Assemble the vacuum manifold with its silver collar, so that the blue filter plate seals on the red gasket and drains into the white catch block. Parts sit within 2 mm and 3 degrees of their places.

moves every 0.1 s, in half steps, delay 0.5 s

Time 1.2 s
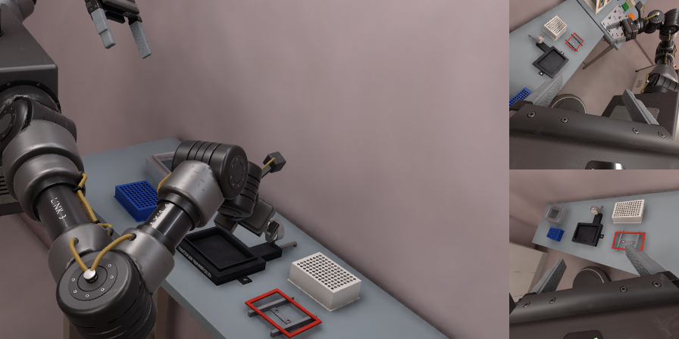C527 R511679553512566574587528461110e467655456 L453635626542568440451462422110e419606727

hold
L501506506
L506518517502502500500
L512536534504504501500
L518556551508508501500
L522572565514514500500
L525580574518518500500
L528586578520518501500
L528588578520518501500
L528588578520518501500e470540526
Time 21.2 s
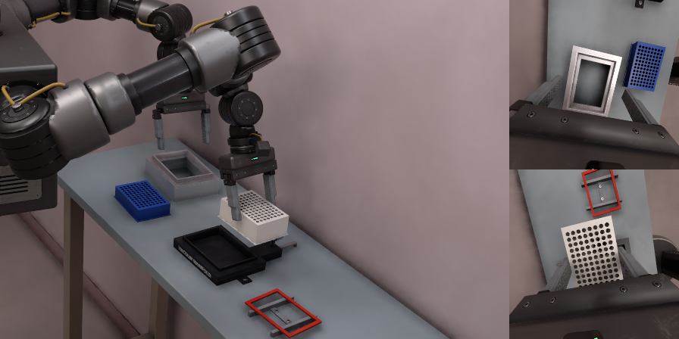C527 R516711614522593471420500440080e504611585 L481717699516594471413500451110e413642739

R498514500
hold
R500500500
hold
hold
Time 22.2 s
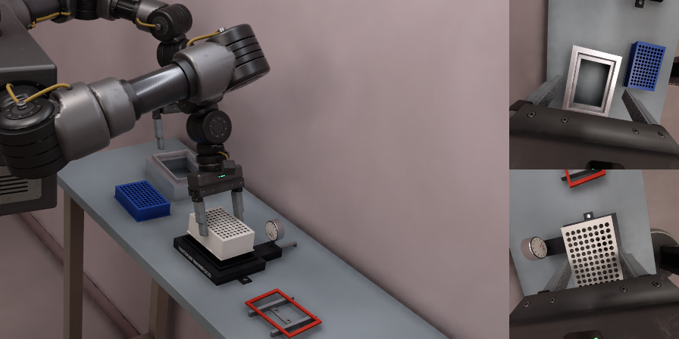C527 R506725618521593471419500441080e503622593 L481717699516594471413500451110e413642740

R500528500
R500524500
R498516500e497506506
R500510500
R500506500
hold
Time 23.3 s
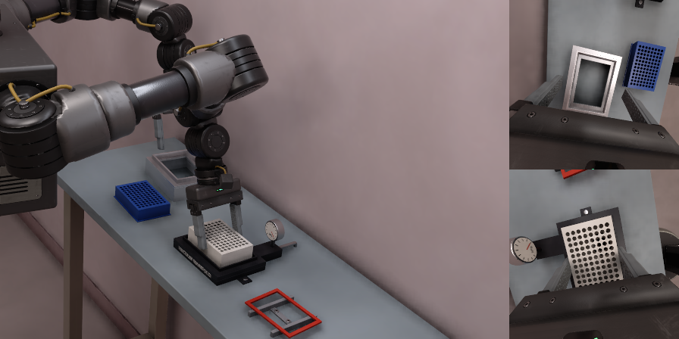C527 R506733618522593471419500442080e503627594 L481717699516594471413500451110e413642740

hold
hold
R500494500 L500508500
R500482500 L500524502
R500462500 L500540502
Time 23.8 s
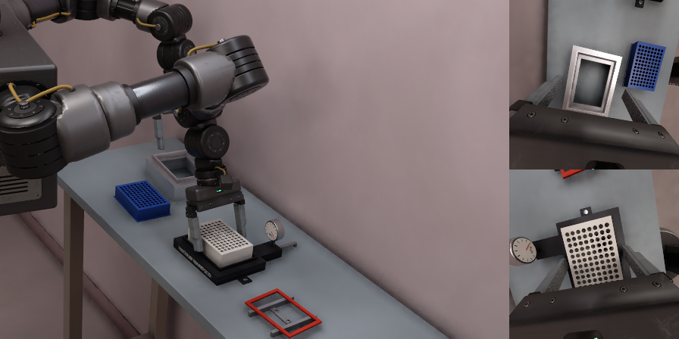C527 R506733617522593471419501442110e503627595 L481717699516594471413500451110e413642740

R500442500 L500550502500498500500
R501424490 L500550500
R507412475e501424462 L500544500
R515414447e499408447 L500532500
R522430422e507416430 L500518500
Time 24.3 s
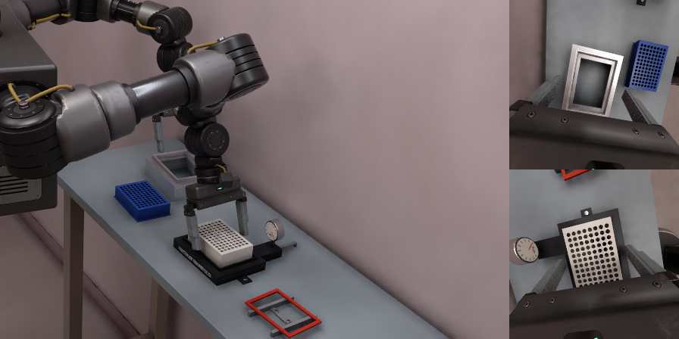C527 R506730618522593471419501442110e503625594 L481721699516594471413500451110e413644739

R527454403e519442416 L498508498
R530474395e531466405
R534488392e531480403
R533492389e534494395
R533494389
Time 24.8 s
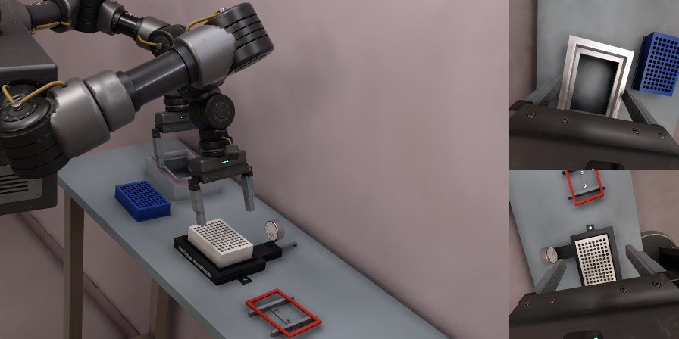C527 R508711609523593471419502441110e503607583 L481730700516594471413500450110e414649739

R533494389
R532498393
R530504397
R523514414
R518524438
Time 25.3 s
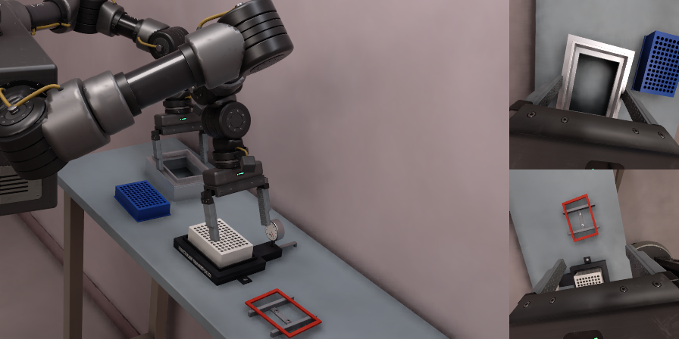C527 R515707583522593471419501441110e510602558 L481731700516594471413500450110e414650739

R511526463
R504518484
R501508496
R500504500
L500500500
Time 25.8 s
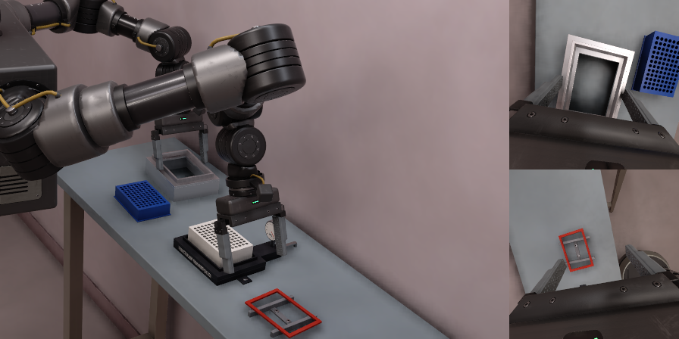C527 R521709560522593471419501442110e513605536 L481730699516594471413500450110e414650739

hold
hold
hold
L500500500500500500460
L500498500500500500460
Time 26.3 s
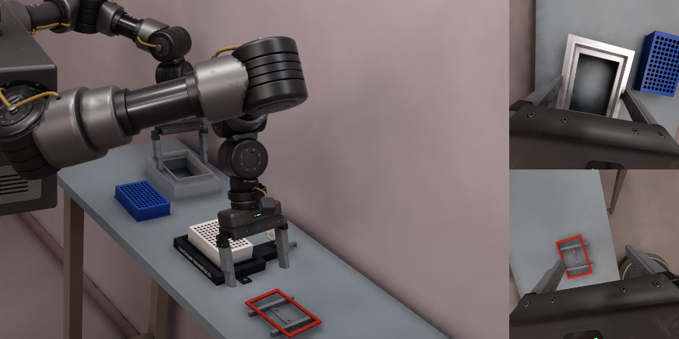C527 R522712558522593471419501442110e514607534 L481731700516594471413500450110e414650739

L500498500500500500460
L500500500500500500460
L500496500500500500490
L500484500500500500490
L500464498500500500490
L503432494
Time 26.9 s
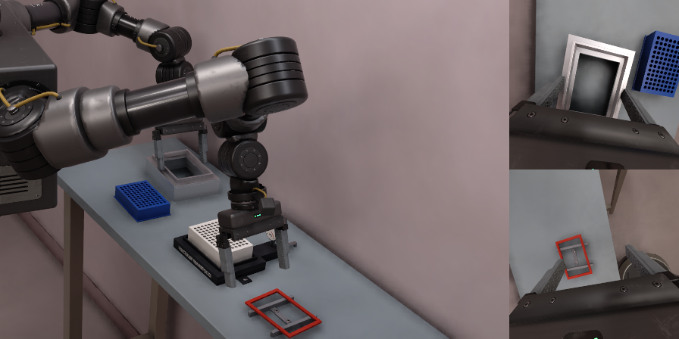C527 R522712558522593471419501442110e514607534 L481731700516594471413500450099e414650739

L504408482500498498500
L514406453500496498500
L524422422
L534450397500498500500
L537470388500496500500
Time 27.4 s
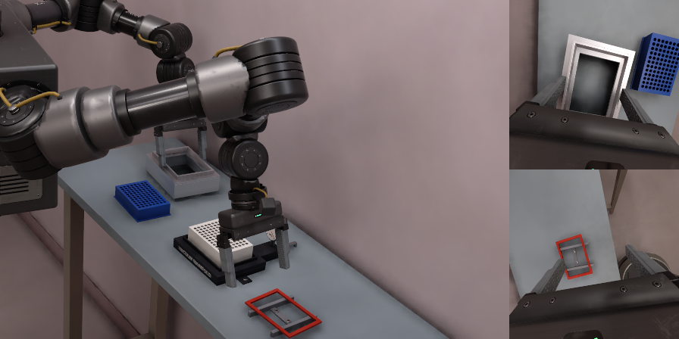C527 R522712559522593471419501442110e514607534 L481725699516594471413499450099e414647739

L537484384500496500500
L535490384500496500500
L535492384e575496433
L535490384500496498500e572492429
L537490384500496498500e571494421
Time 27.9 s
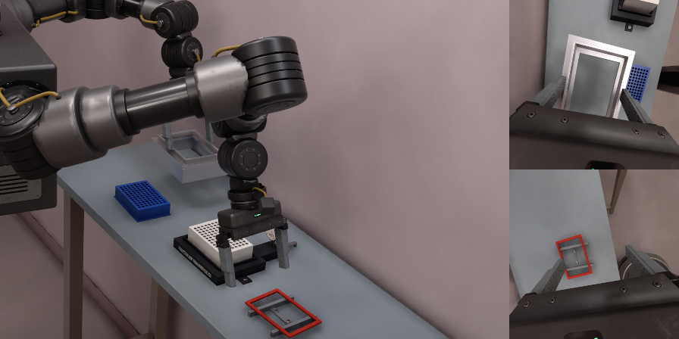C527 R522712558522593471419501442110e514607534 L487710681517595472415500447099e424639733

L537492384500496500500e567494418
L537492384498496500500e565494408
L535492384e559494407
L533494387500496498500e553496404
R498498500 L532500393e547498403
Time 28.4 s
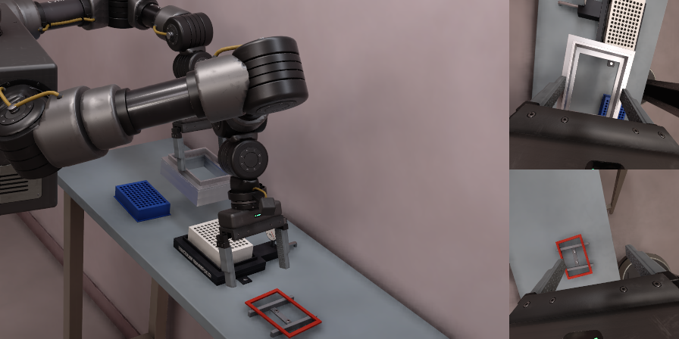C527 R522712559522593471419501442110e514607535 L495709653518595474417501444099e441638716

L525514417
L517524446
L507522475
L501512494
hold
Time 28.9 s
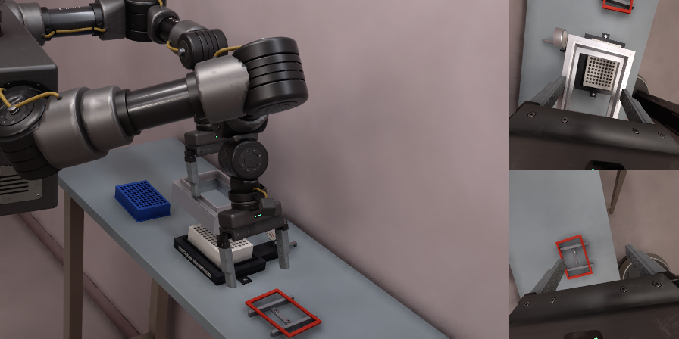C527 R522712558522593471419501442110e514607534 L504709625519595474419500442099e455638692

L496500501
hold
hold
hold
hold
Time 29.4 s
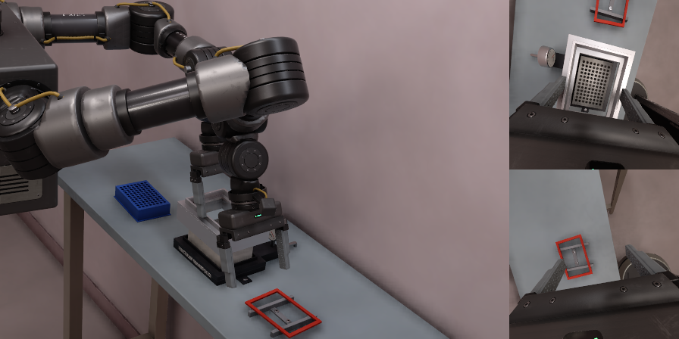C527 R522712559522593471419501442110e514607534 L506713618519595474419500442099e458640685

hold
hold
hold
L498494500
hold
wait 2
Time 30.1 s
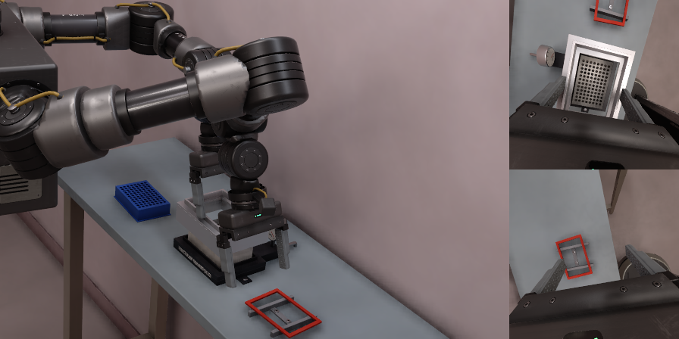C527 R522712558522593471419501442110e514607534 L506713618519595474419501442099e458641685

L500508500498498500500
L502520500496498501500
L500532502
L500532502
L498532502
L498528500
L498520498
L498514500
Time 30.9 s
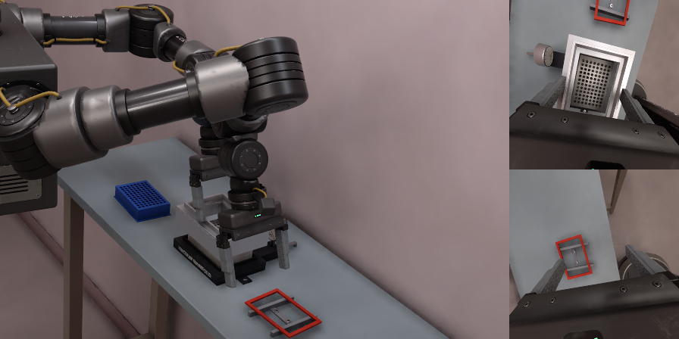C527 R522712558522593471419501442110e514607534 L506717618519594473419499441099e458644686

L500506500
L498504500
hold
hold
hold
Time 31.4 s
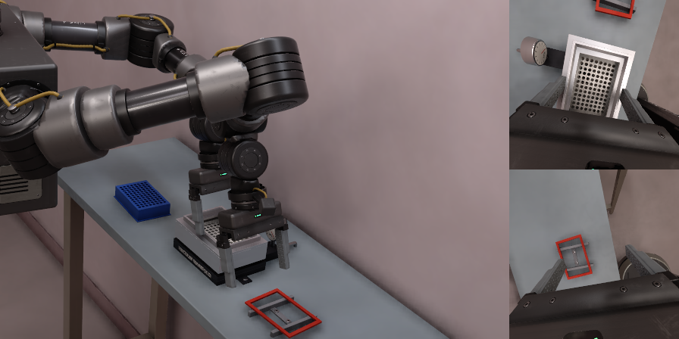C527 R522712558522593471419501442110e514607534 L506724618519594473419499441099e458648685

hold
R498500500500500500460 L498500500500500500511
R498500500500500500460
R498498500500500500460
R500498500500500500460
R500500500500500500462
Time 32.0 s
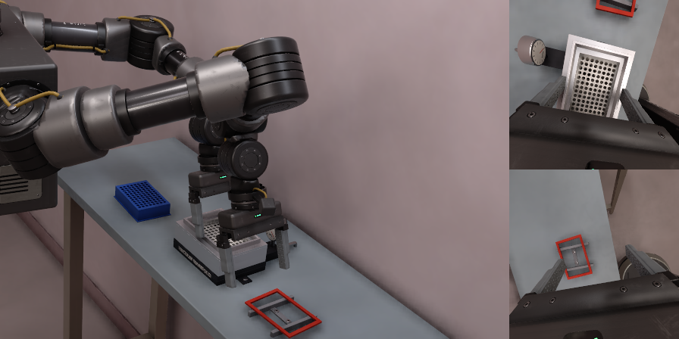C527 R522712558522593471419501442110e514607534 L506725618519594473419499441099e458649685

R500500500
hold
hold
R505502505 L500492500
R517506512500498502500 L500480500
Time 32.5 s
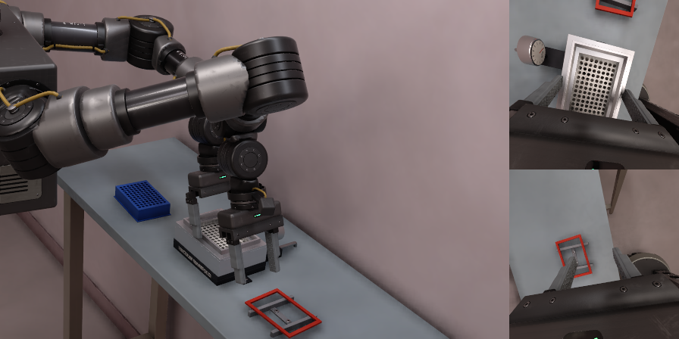C527 R522712558522593471419501442052e514607534 L506725618519594473419499441110e458649685

R531514526502496502500e504508517 L497460504
R547524538503492504500e508522519 L493442509
R557534546503492504500e516546514 L477436525500502500500
R557546546505490505500e521560513 L451446550
R546552536 L432462570502504502500
R529546524502496500500 L423480583
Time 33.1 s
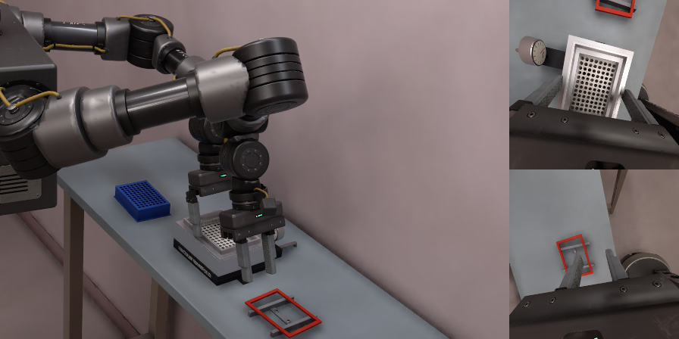C527 R524713560522593471419501441042e515608536 L506723618519594473419499441110e458647686

R514532514 L416492584502504502500e446474590
R505516505 L414498586502504502500e437468593
R500506502 L414500586502504502500
R500502500 L414502584502504502500
Re503510492 L416504586502504502500
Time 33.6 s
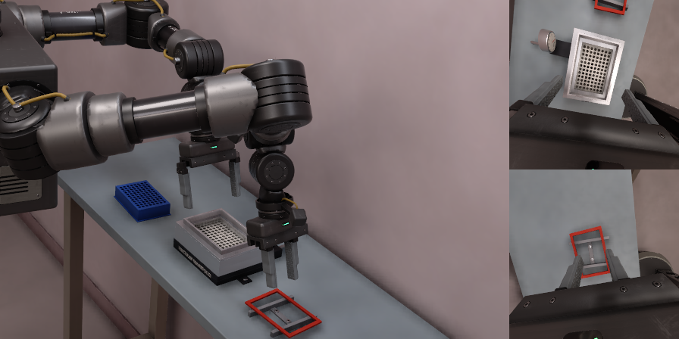C527 R536723569520595475423499436042e518619540 L497711628519595473418500442110e451640701

L418508586502504502500
L423524579502504502500
L431544568502504502500
L449558552
L470558530502502502500
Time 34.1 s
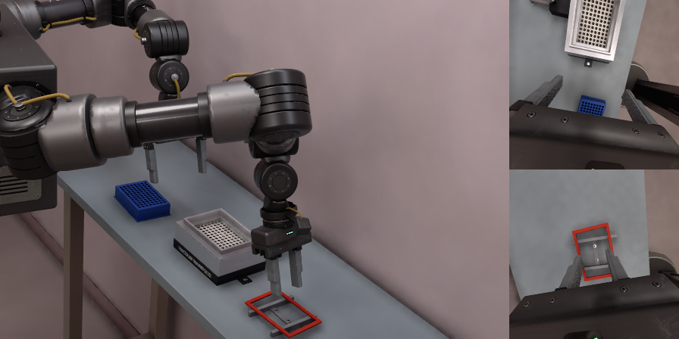C527 R537726570520595475423500436042e519622541 L477710649517595474417500445110e435636722

L486546514
L495526505
L498510502
L498504500
hold
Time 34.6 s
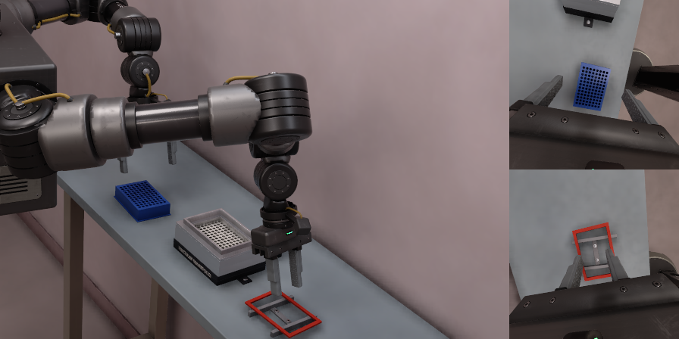C527 R537726570520595475423500436042e519622540 L461719666516595475415500447110e420643735

hold
hold
hold
hold
R498516500
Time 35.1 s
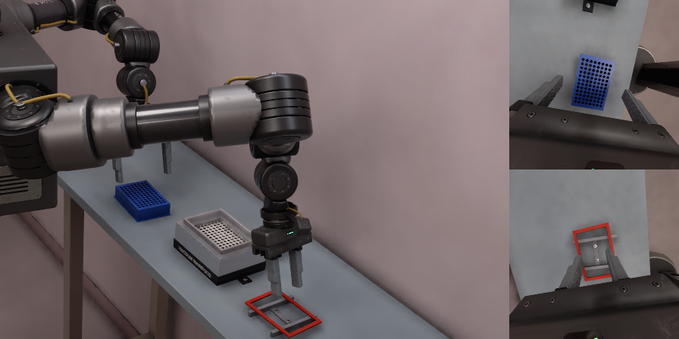C527 R537726570520595475423500436042e519622540 L460724667515596475415500447110e420646735

R500532500
R500548498e508542497
R500554498502498502500e509554495
R500552498e507548493
R500540500500500500500e506538503
R500524502e503524506
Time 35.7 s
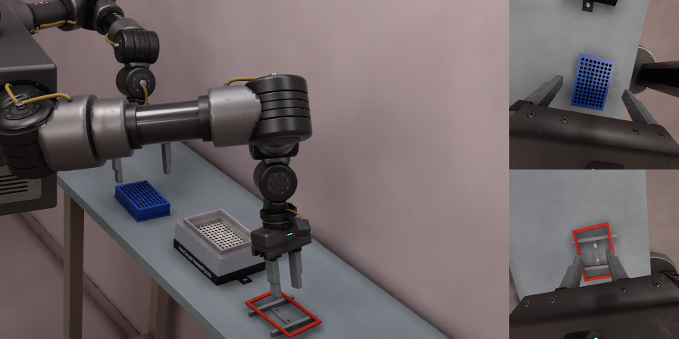C527 R537729570520595475423500436042e520624541 L460724667515596475415500447110e420646735

R498512502e501512506
Re500504502
hold
hold
hold
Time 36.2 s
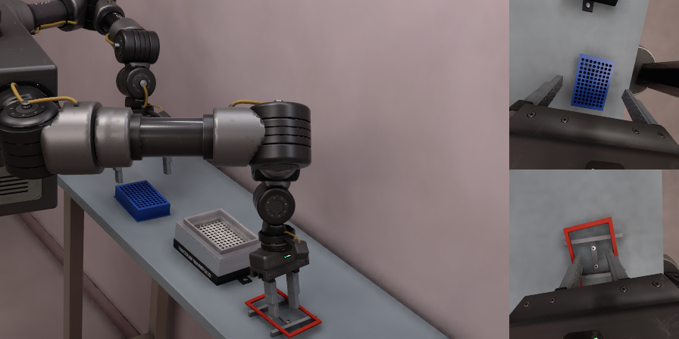C527 R538739570520595476423499436042e521634541 L460723667515596475415500447110e420646735

R500500500
R500500500500500500513
hold
hold
hold
hold
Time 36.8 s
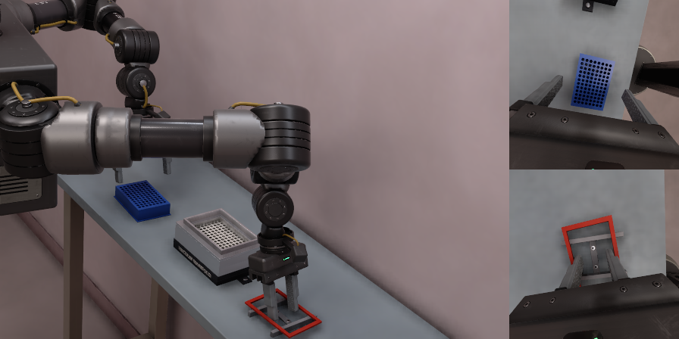C527 R537740570520595476423500436042e521635541 L460724667515596475415500447110e420646735

hold
R500492500
R500476500
R498450502
R497424504
R487410519500502500500
R472408541500504500500e484428526
R453426564500504500500e480426564
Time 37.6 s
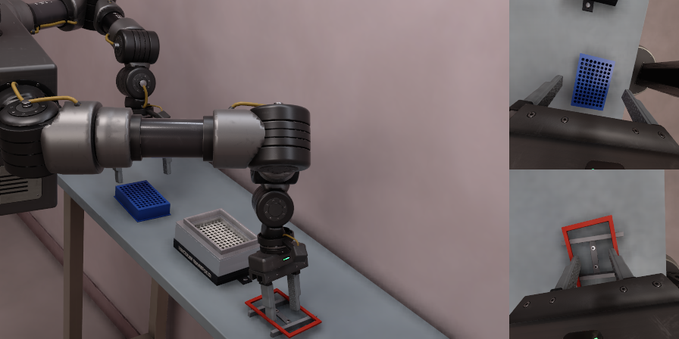C527 R538739570520595476423500436052e521634541 L460724667515596475415500447110e420646735

R442448585e476440588
R433470596500504500500e477466602
R431486598e469472611
R433492598500504500500e463478614
R433494598500504500500e462490606
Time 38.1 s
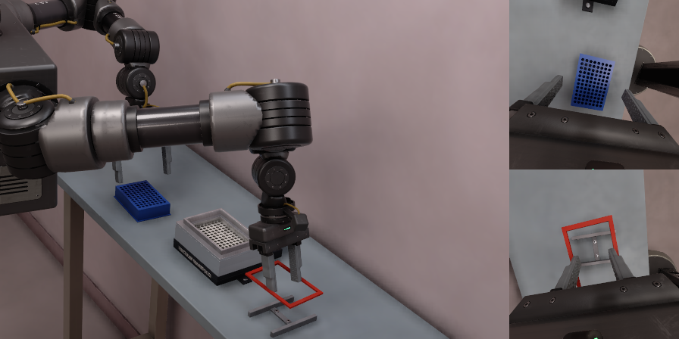C527 R534721575520595476423500437052e518619544 L460724666515596475415500447110e420646735

R433496598e463502596 L500500500
R433500594500502502500e462508592
R443510579500502500500
R461524555500502500500
R478528531
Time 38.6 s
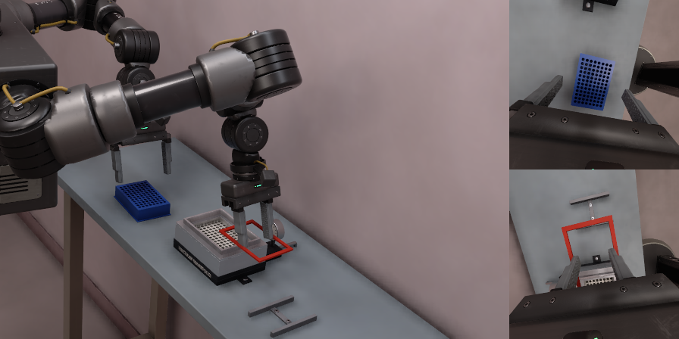C527 R519715598520595475421500439052e511612570 L460724667515596475415500447110e420646735

R492522511
R500510502
R500504500
hold
hold
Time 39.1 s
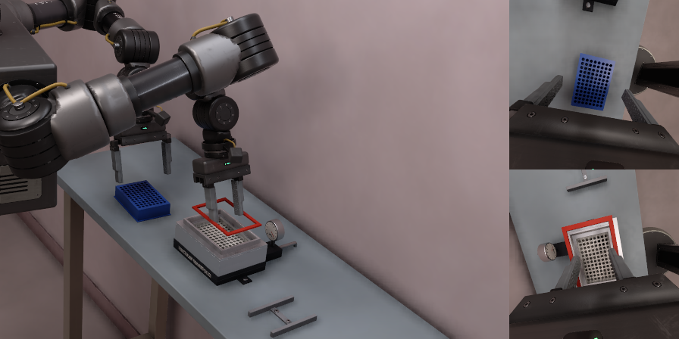C527 R506717617519595474419500441052e505617587 L460724667515596475415500447110e420646735

hold
hold
R500512498
R500524498
R500532498500502502500
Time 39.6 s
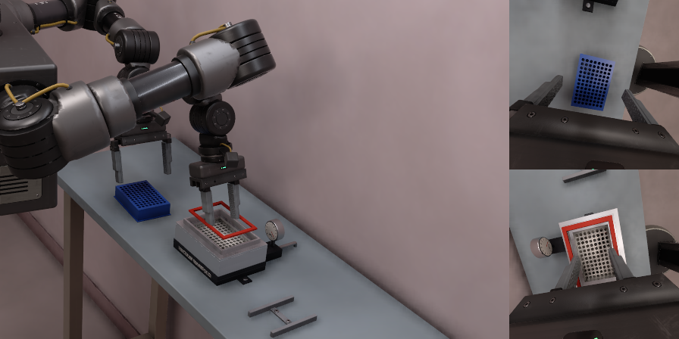C527 R506719618519595475419500441052e505618588 L460724667515596475415500447110e420646735

R502528500
R502522500
R500516500
R500510500
R500508500
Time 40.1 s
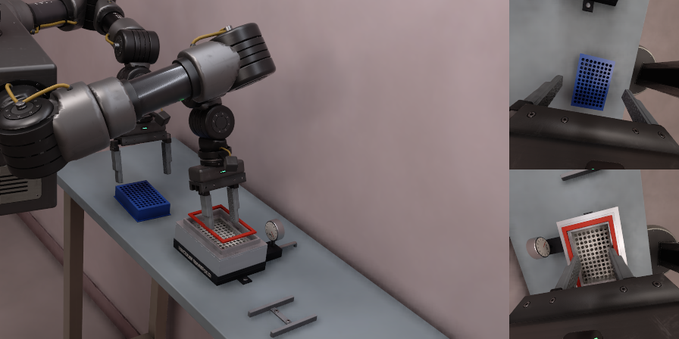C527 R506723618519595474419500441052e505621589 L460724667515596475415500447110e420646735

hold
hold
R500502500502500500500
hold
hold
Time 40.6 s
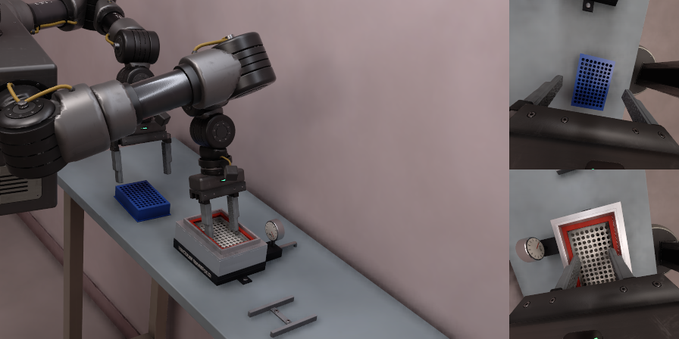C527 R506727618518595474419500441052e506624589 L460724667515596475415500447110e420646735

R500502500502500500490 L500500500500500500494
hold
hold
hold
hold
